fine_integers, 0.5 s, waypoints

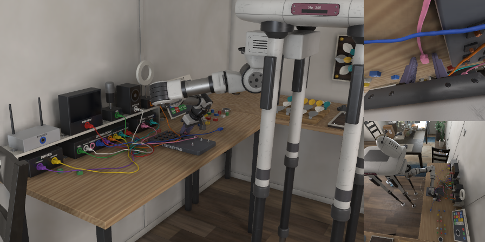R 689 -212 16, 56 -14 -82, 23 97 -1, 34. Base. Camera -345 1354 665, 53 -79 -30, -83 -56 1
68920,-21187,1567,2887,25138,-1000,3385,0,0,0

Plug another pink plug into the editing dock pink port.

68902,-21201,1445,2872,25170,-1026,0,9,1,-1
